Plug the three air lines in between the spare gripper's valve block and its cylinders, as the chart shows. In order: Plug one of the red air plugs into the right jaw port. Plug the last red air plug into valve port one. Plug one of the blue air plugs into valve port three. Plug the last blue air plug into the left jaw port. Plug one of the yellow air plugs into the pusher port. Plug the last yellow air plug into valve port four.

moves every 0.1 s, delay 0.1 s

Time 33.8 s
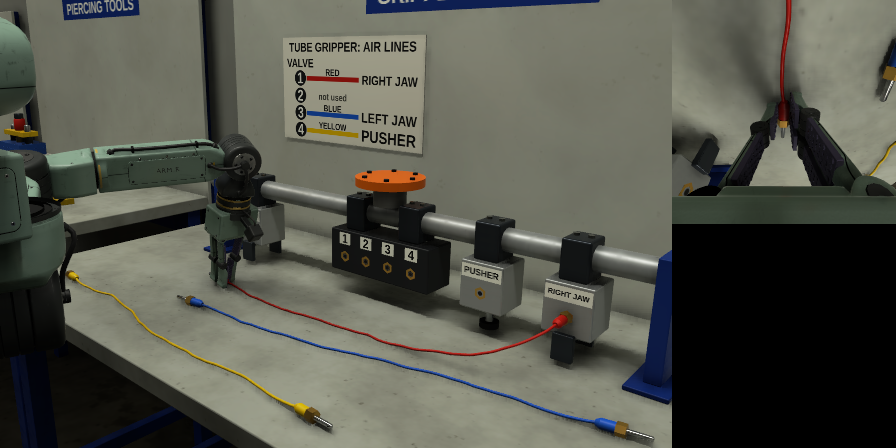C515 R448605551483597518427500432013e380550496

R500499500
R501494499
R502486498
R503478497
R504474497
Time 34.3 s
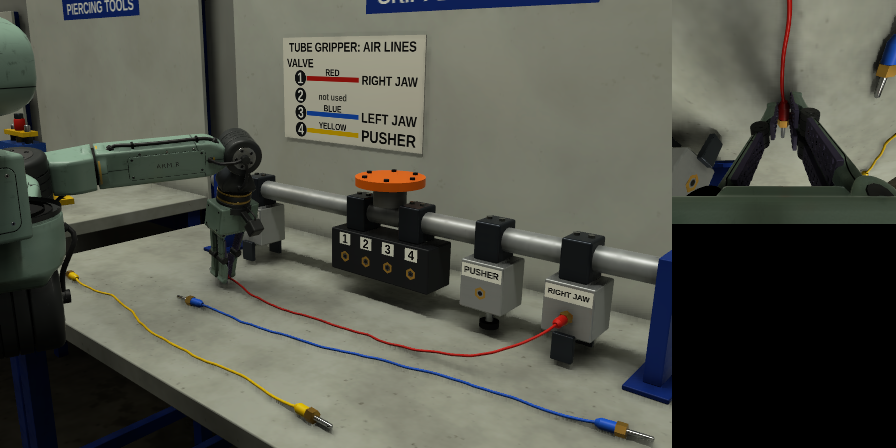C515 R449601551483597518427500432013e380549496

R504477498
R503483498
R501491499e503492499
hold
hold
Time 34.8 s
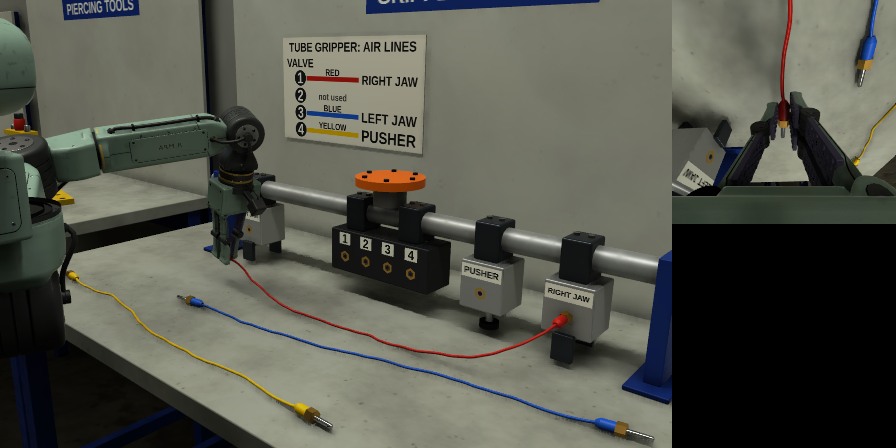C515 R450593550483597518427500432013e382544496

hold
hold
R506495494500505500500
R512488488499511500500
R519482481498518500500
R524481477496523499500
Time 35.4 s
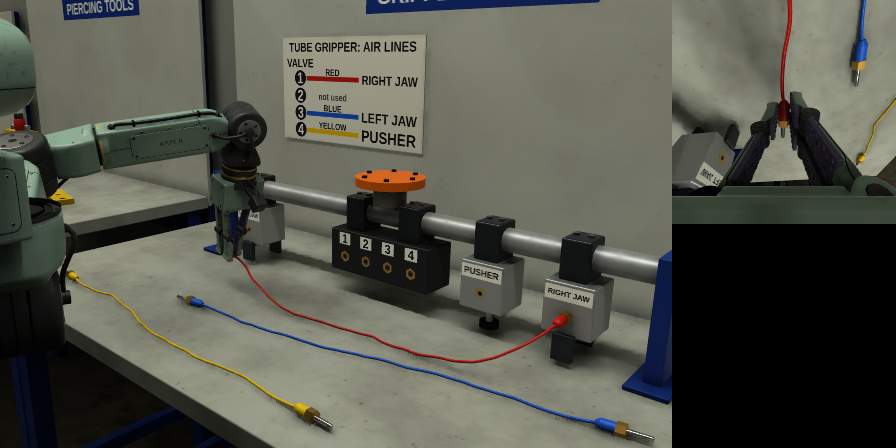C515 R453589547484597519421499439013e382543496

R527482475496527499500e505494500
R527486475497528499500e505495500
R525490476498528499500e504499501
R524493477498528499500e503503502
R523495477498529498500e504505503
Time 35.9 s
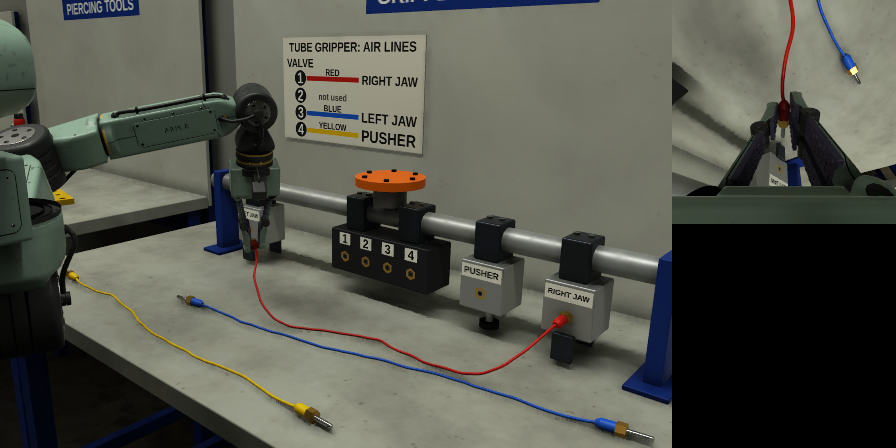C515 R467582534495598519401499484013e385541496

R522497478499528499500e504506503
R523498478500529499500e506507504
R524499481501529499500e506507504
R525502484501529498500e508508505
R527506487502527498500e511510506
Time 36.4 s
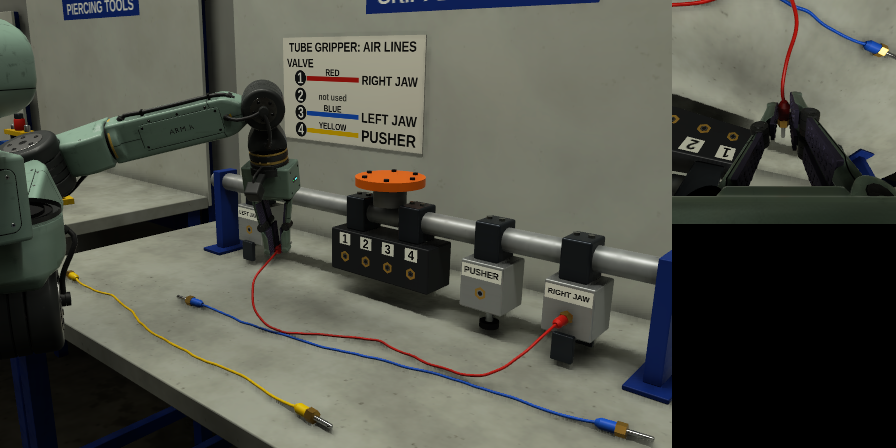C515 R479581523507598519406500535013e387543497

R528511494503524499500e512510506
R527515502503520499500
R522516509502513499500
R516514511501507499500
R509508508
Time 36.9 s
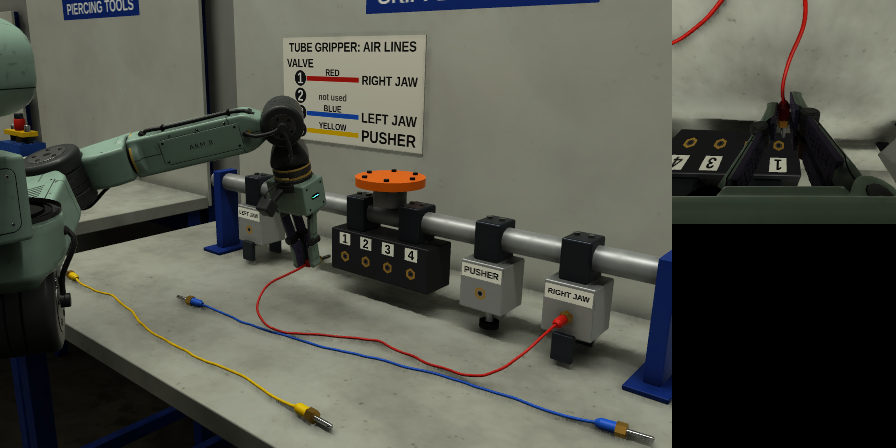C515 R491587523515597518424500565013e394549501

R503503502500501500500
R500500500
hold
hold
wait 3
R505500504
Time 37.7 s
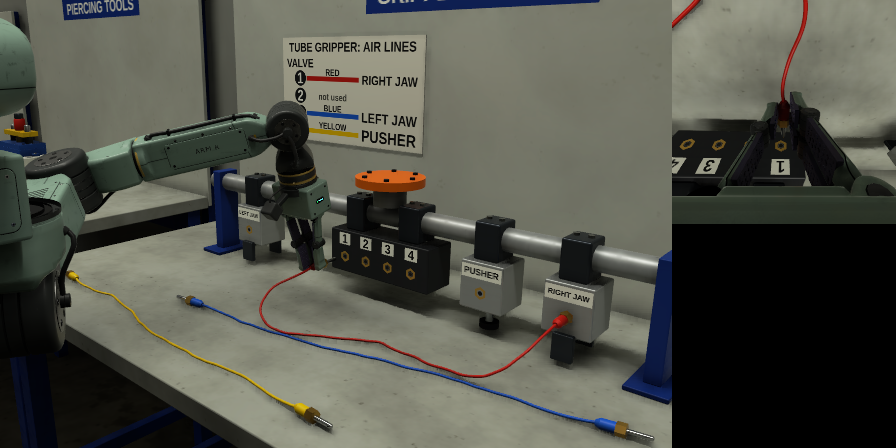C515 R493588524516597518425500566013e396550501

R510500508
R511500509
R509500509
R508500509
R509500510
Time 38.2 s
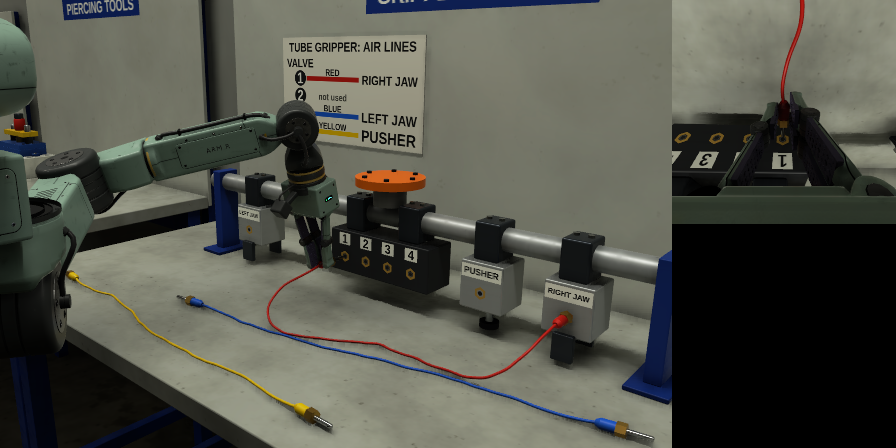C515 R497588527515597518425500566013e400550502

R510500511e512497501
R510500512e513497501
R510501512e512498501
R510501512
R508501510
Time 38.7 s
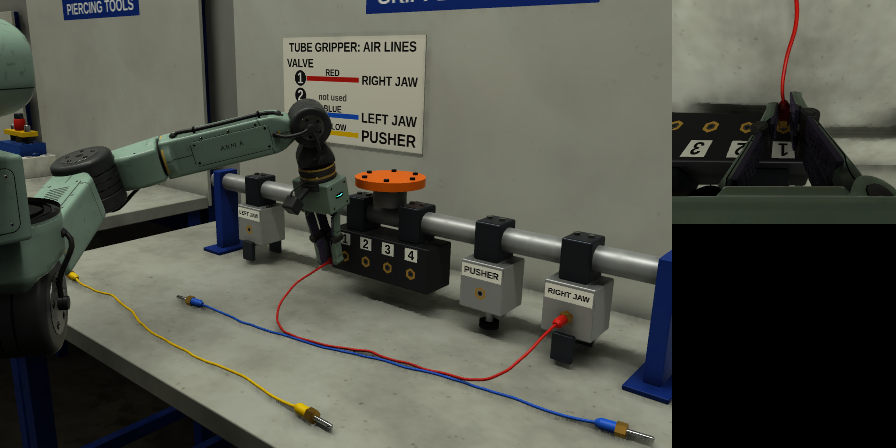C515 R501588532515597517425500566013e406550502

hold
hold
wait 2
R501501502
R499501499
R498501499
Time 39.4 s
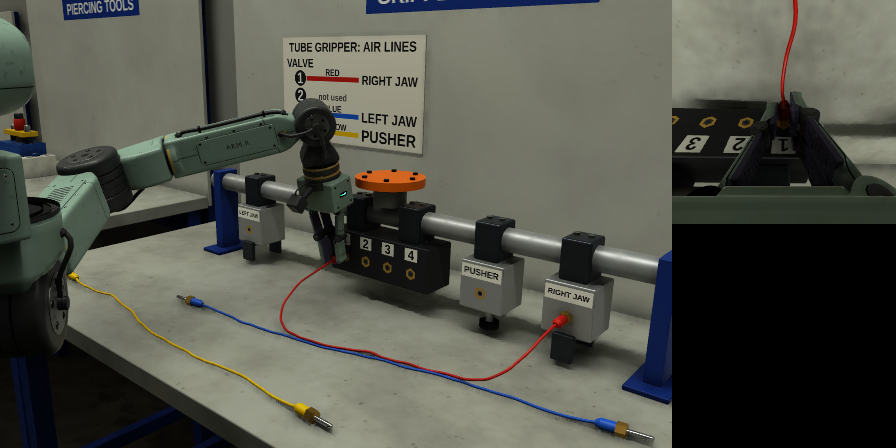C515 R502588533515597517425500566013e408550503

hold
hold
hold
hold
R499500499499500501515
R499500499499500501511
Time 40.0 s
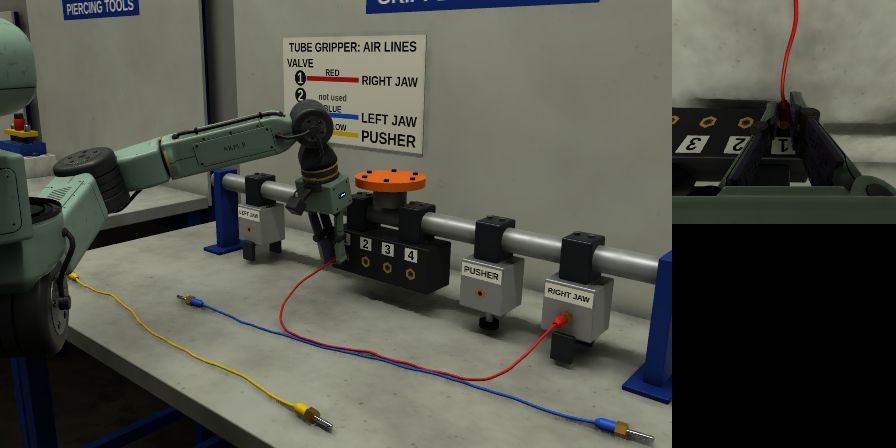C515 R502588533516597518425500566013e406550503

hold
hold
hold
hold
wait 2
R495493494
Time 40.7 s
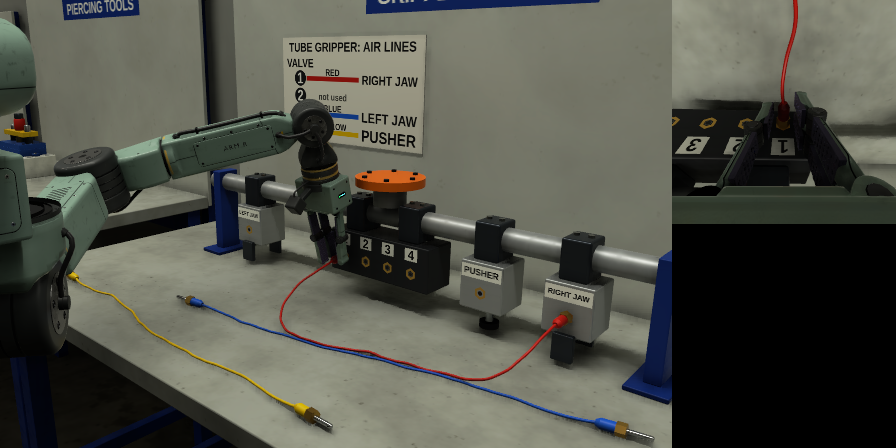C515 R502588533515597518425500566024e407550503

R490485487
R490478478500502500500
R495478470501505500506e490487496
R507482459505510497500e492488496
R518487451510515493500e494492497
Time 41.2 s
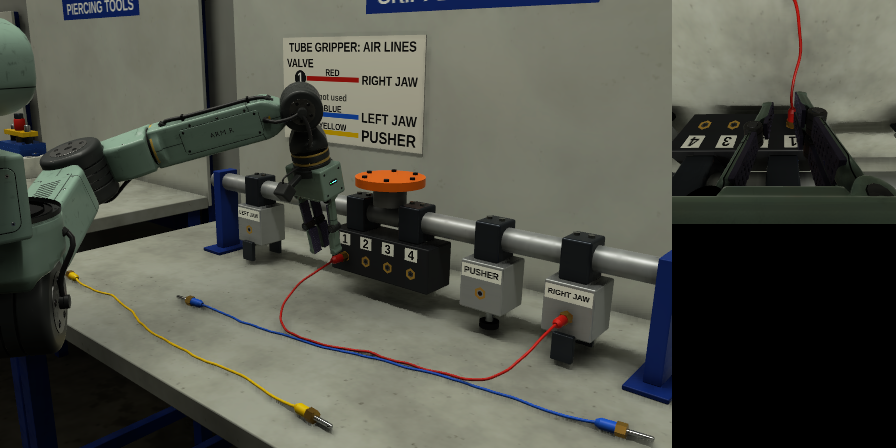C515 R499580523517597518428499570026e403546501

R524490450515516489500e494499499
R524491452518515486500e493501499
R523492455519514484500e491504500
R523492456519515483500e495505500
R525493457518515483500e501507502
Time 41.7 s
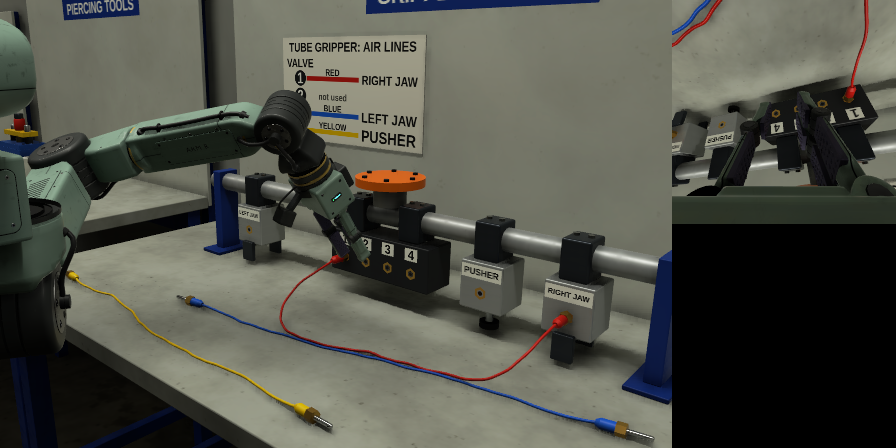C515 R510575498545581538448489585030e399545501

R529495454516515483500e510506503
R534499450513517487500e522504504
R538502448510518493500e535501504
R541506450507518498500e544498502
R545508450506519501500e550498500
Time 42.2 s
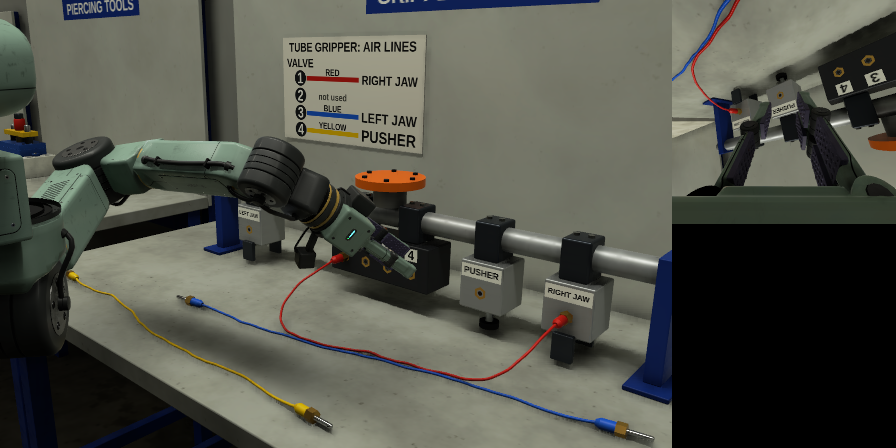C515 R527574473571559538471476593030e407546502

R545511454504518504500e552497496
R545514455502518509500e554495492
R543516460500518515500e554491487
R541516464497517521500
R537515469495516524500
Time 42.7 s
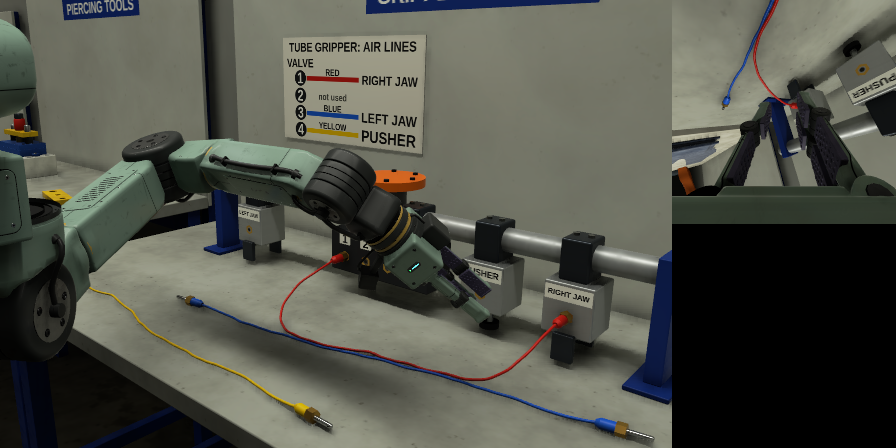C515 R550581450570569517506471596030e435543499

R533514472495515525500
R533515473494515525500
R534516472494516523500
R536517472494517520500e558512460
R537517472495517517500e554512455
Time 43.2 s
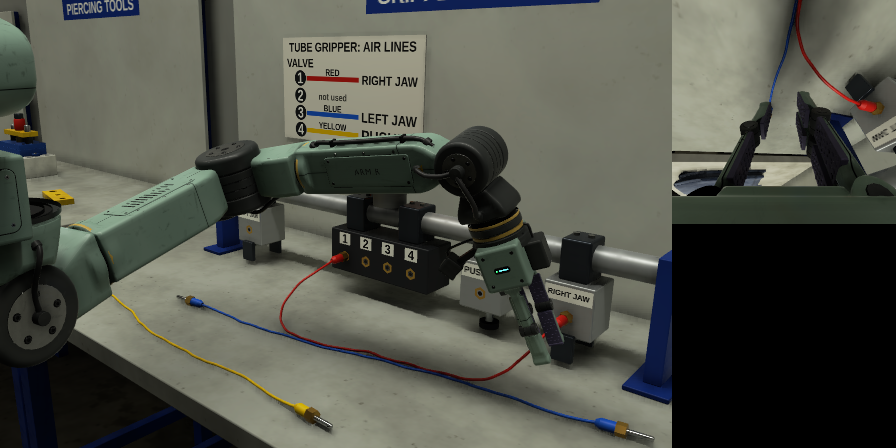C515 R568588435535593494541490591030e465545485

R531514477497513510500e541512462
R522511484499509504500e525508474
R512505493
R505501498
hold
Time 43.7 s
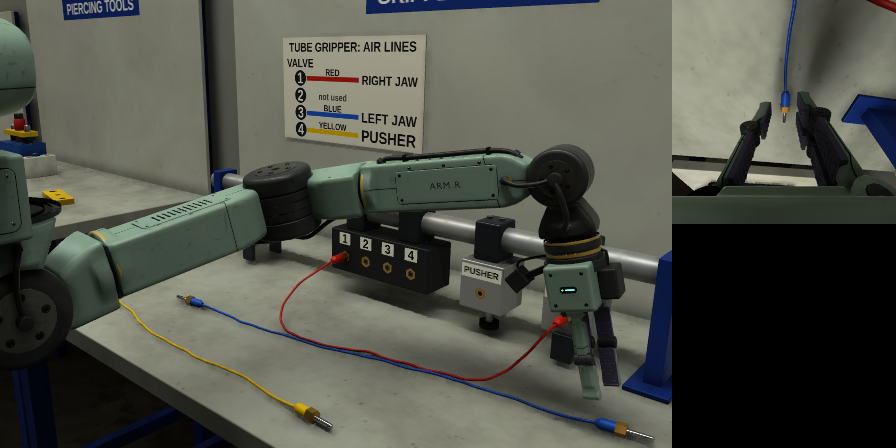C515 R579594426520597485557501582030e484549468

R500500501500500499500
hold
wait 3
R500499501
hold
hold
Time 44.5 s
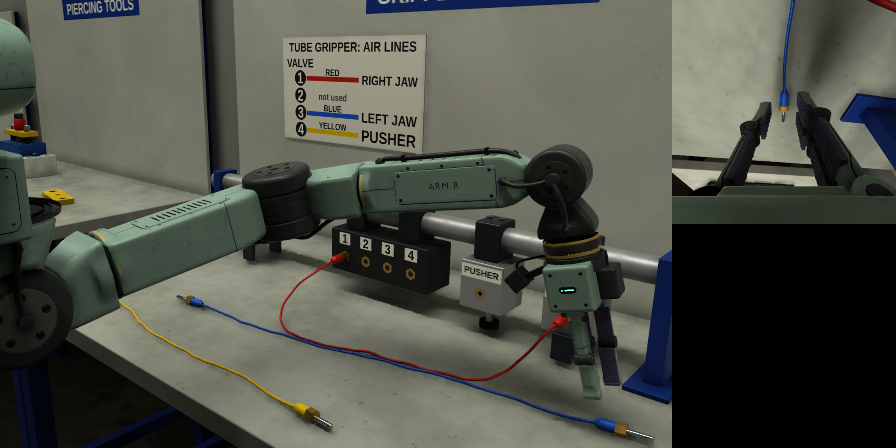C515 R580594426521597485557500582030e484550468

hold
R502507499500502500500
R504515497500503500495
R505520496
R504520496500502500500
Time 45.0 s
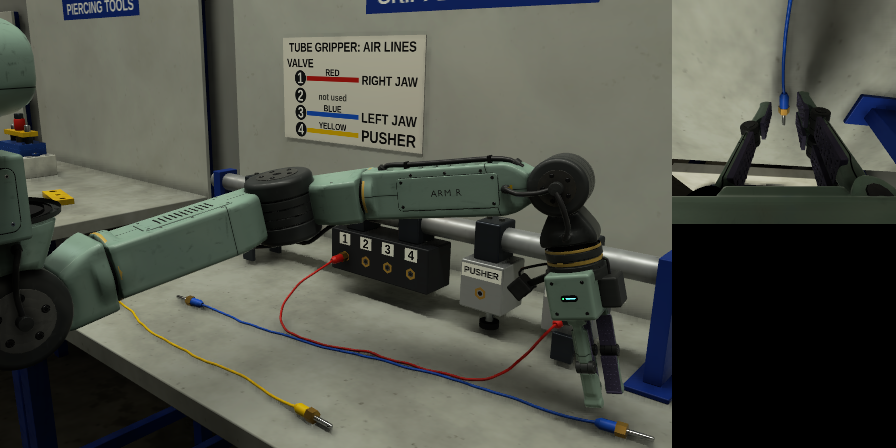C515 R581598426521597485559500581028e484551468

R503518497
R503515498
R501509499
R500503500
hold
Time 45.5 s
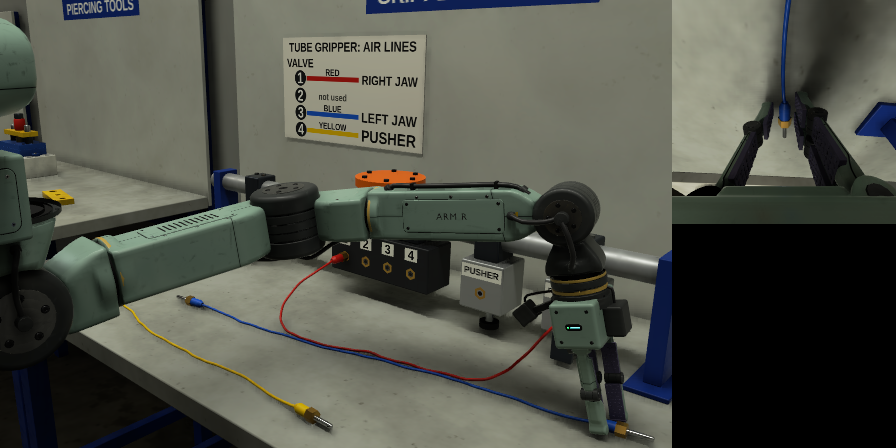C515 R582605424520597484560500580025e486556467

R500500500500500500475
hold
hold
hold
hold
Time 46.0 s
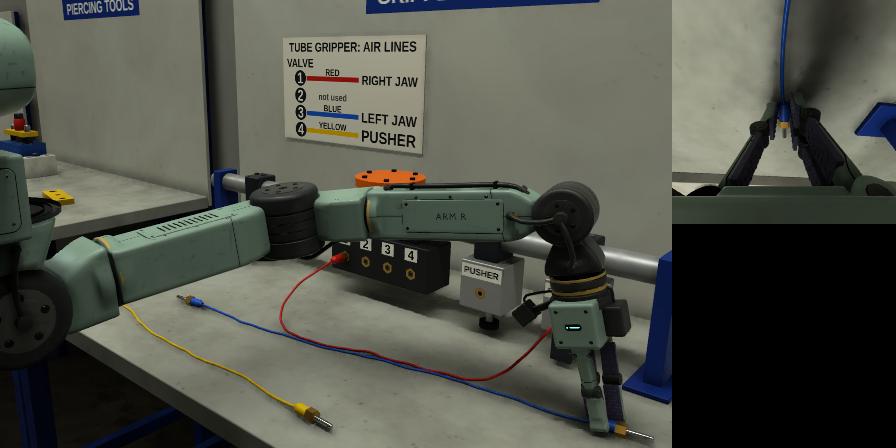C515 R582605424520597484560500580014e486556467

hold
hold
hold
R500499500
R499493501
